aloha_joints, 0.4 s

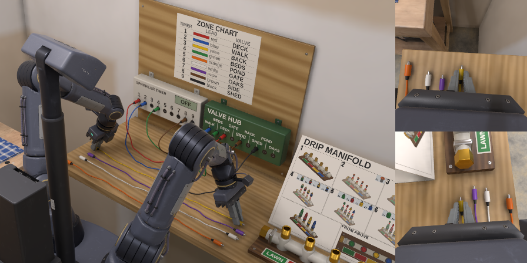R joints -18 15 -16 114 -47 64 118, 391 -323 18, 0 -42 -91, -100 0 0, 10. L joints -18 17 -15 111 -47 64 117, 406 312 17, 1 43 -90, 100 -4 0, 11. Torso joints 414. Base. Camera -671 -812 1026, 73 46 -52, 57 -82 7
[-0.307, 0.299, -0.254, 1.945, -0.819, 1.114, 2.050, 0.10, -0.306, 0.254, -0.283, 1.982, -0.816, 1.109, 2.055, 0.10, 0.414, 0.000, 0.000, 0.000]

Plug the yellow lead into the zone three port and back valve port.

[-0.329, 0.201, -0.206, 1.922, -0.831, 1.150, 1.797, 0.00, -0.347, 0.161, -0.226, 1.952, -0.826, 1.159, 1.815, 0.00, 0.414, 0.000, 0.000, 0.000]
